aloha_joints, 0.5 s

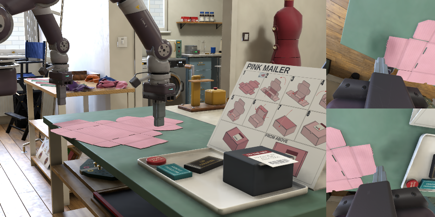R joints 17 56 6 84 0 34 -21, 510 -330 82, 0 0 -100, 6 -100 0, 0. L joints 3 39 29 84 0 27 0, 482 215 81, 1 0 -100, 6 -100 0, 0. Torso joints 836. Base. Camera -349 -1264 357, 67 72 -18, 73 -68 0
[0.060, 0.683, 0.506, 1.464, -0.008, 0.478, 0.008, 0.00, 0.304, 0.978, 0.104, 1.465, 0.000, 0.590, -0.367, 0.00, 0.836, 0.000, 0.000, 0.000]

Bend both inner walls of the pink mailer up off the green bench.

[0.064, 0.751, 0.516, 1.421, -0.008, 0.444, 0.004, 0.00, 0.297, 1.041, 0.113, 1.419, 0.000, 0.565, -0.360, 0.00, 0.835, 0.000, 0.000, 0.000]
